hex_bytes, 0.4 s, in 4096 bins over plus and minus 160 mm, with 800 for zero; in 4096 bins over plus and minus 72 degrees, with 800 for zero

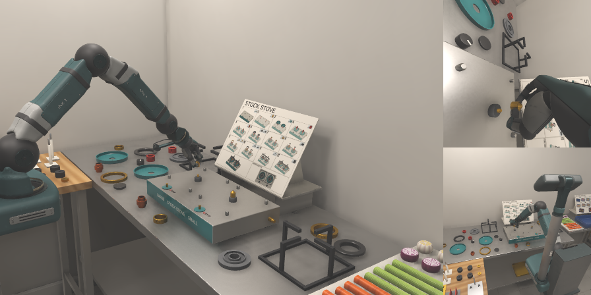R -78 564 1622, 46 88 -11, 25 -1 97, 5, tips 18 32 106, 18 59 108, 6 45 62. Base. Camera 695, 0 29 96, 100 -1 0

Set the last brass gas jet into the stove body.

8437B98BF8137FC806FFF800800800800800800800800800800800800
